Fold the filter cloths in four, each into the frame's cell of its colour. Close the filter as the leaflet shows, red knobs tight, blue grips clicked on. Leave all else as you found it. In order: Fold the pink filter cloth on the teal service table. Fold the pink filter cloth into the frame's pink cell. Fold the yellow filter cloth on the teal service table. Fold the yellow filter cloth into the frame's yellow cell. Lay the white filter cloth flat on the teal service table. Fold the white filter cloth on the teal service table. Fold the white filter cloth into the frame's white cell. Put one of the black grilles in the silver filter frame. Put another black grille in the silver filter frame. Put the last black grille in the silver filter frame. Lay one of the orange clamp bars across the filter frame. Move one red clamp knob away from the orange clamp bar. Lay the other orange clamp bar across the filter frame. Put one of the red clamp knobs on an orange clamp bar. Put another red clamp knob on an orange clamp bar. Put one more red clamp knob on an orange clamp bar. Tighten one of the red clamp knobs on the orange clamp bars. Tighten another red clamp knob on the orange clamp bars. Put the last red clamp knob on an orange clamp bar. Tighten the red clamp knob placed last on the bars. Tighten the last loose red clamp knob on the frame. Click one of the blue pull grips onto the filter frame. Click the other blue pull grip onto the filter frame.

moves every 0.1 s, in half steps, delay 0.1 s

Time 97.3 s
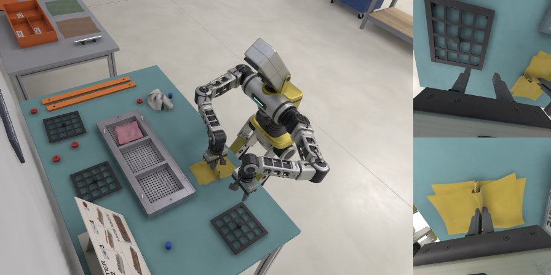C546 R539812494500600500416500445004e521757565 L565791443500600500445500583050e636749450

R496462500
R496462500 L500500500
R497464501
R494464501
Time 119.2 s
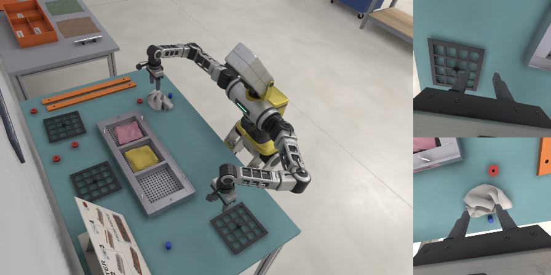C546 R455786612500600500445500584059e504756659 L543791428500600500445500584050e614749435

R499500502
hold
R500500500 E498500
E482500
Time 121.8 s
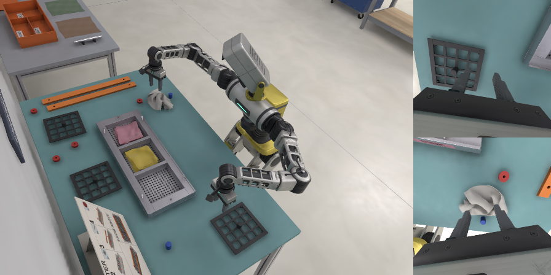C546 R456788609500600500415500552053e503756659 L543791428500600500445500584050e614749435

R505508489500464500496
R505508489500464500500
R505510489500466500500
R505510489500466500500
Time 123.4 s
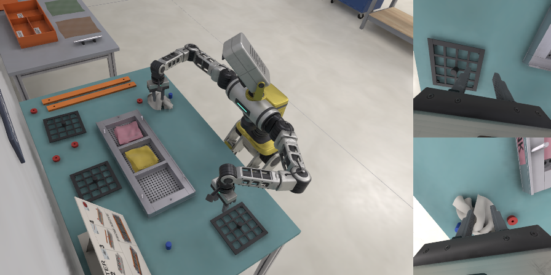C546 R461804599500600500412500452037e502757657 L543791428500600500445500583050e614748435

R501528494500484500500
R502514498498492500500
hold
R500500500
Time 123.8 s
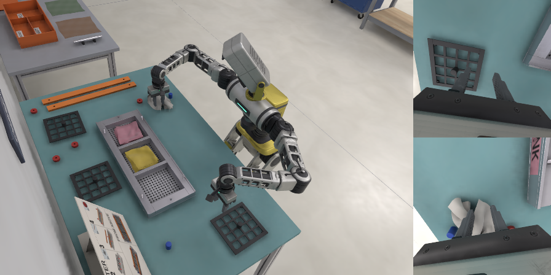C546 R461808598500600500416500445037e502757658 L543791428500600500445500584050e614748435

hold
hold
hold
R500506500
R500512500
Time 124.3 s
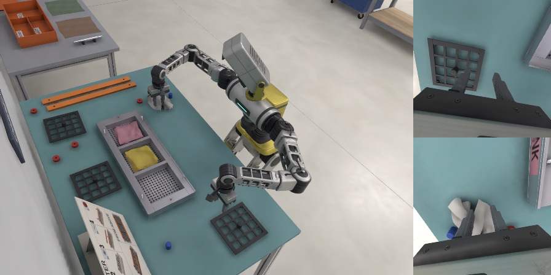C546 R461808598500600500416499445037e502757658 L543791428500600500445500584050e614748435

R500518500
R500522500
R500524500
R500524500
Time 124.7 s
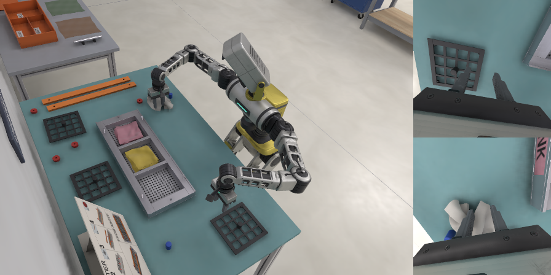C546 R461813598500600500416500445037e502758658 L543791428500600500445500584050e614748435

R500524500
R500522500
R500516500
R500510500
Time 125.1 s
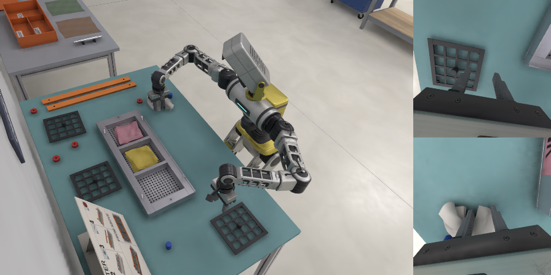C546 R461817598500600500416500445037e502759658 L543791428500600500445500584050e614748435

R500506500500500500497
R500502500500500500496
hold
R500498500500500500503
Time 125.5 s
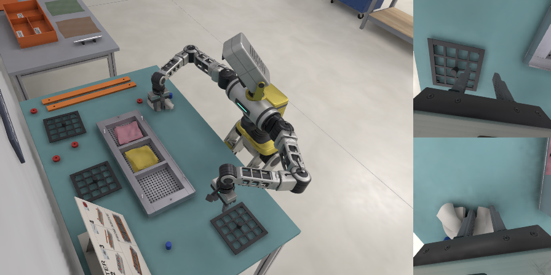C546 R461818598500600500416500445033e502759658 L543791428500600500445500584050e614748435

hold
hold
hold
R500506500
R500508500
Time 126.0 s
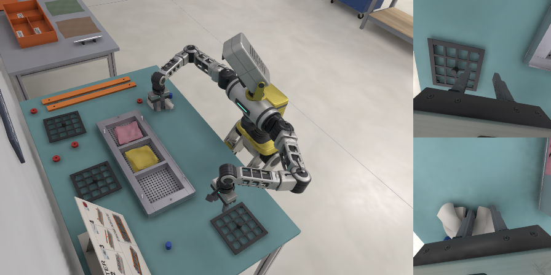C546 R461818598500600500416500445036e502759658 L543791428500600500445500584050e614748435

R500506500
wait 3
R500504500500500498490
R500504500500500498490
hold
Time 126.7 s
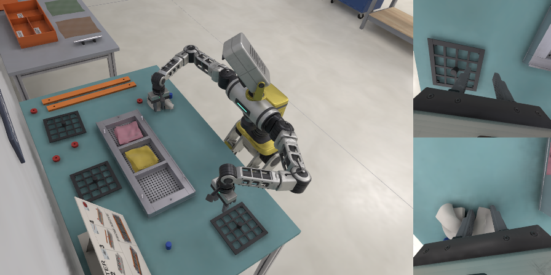C546 R461819598500600499416500445026e502759657 L543791428500600500445500584050e614748435

R502504502502500500503
R502504502502500500495
hold
hold
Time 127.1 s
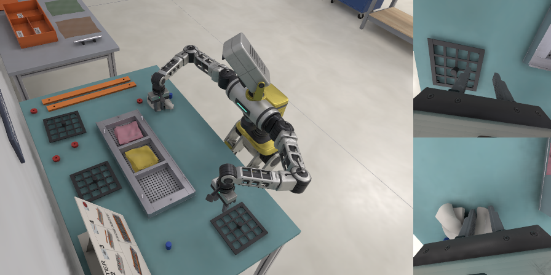C546 R461819598499600500416500445021e502759657 L543791428500600500445500584050e614748435

hold
R500504500500500498490
R500504500500500498490
R500504502500500500504
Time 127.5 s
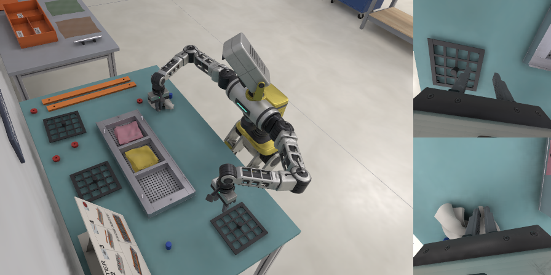C546 R461819598500600500416500445011e502759657 L543791428500600500445500584050e614748435

hold
R500504502500500500492
R500504500500500498492
hold
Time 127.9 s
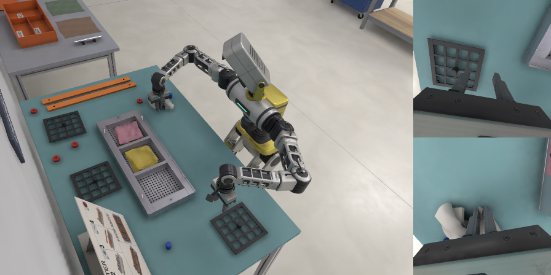C546 R461819598500600500416499445005e502759657 L543791428500600500445500584050e614748435

R502504502502500500504
hold
R502504500500500498495
hold
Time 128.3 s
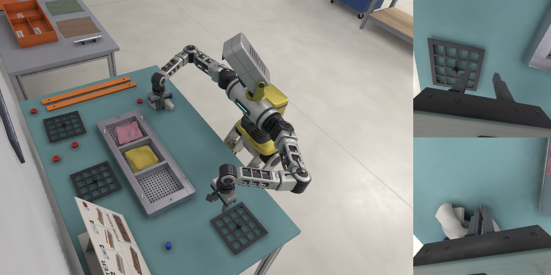C546 R461819598500600500416500445002e502759657 L543791428500600500445500584050e614748435

hold
R500504502500500500500
hold
hold
R502490498
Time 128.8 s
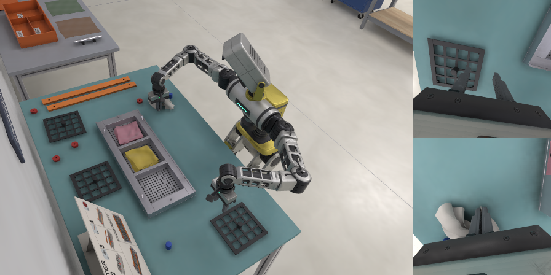C546 R461819598500600500416500445002e502759657 L543791428500600500445500584050e614748435

R503474494
R507458485
R508450483
R508448481500500502500
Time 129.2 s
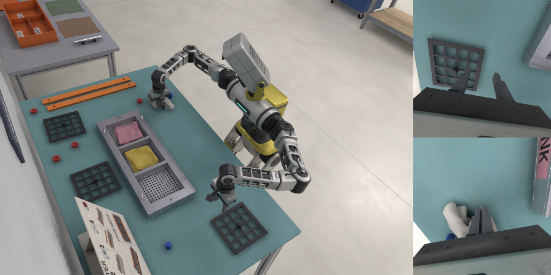C546 R462811595500600500416500445002e501758657 L543791428500600500445500583050e614748435

R508450479498500504500
R512454475497500506500
R514454473495500509500e496486496 Le498500500
R513456471493500509500
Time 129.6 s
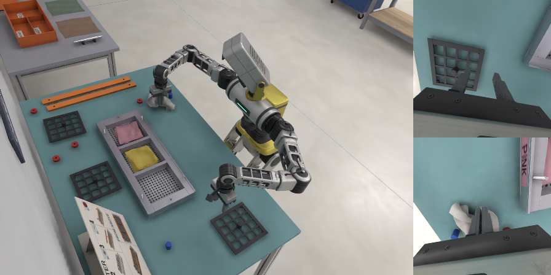C546 R465800590495600498416494445002e500756655 L543791428500600500445500584050e614748435

R515456466493500509500
R517458464493500509500
R517458464493500511500
R517458466493500511500
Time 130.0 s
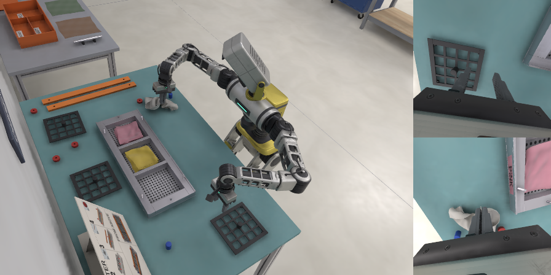C546 R468791583488599492417485446002e498754653 L543791428500600500445500584050e614748435

R517456464493500511500
R517458464493500509500
R517458464493500509500
R515458464493500511500e488478481
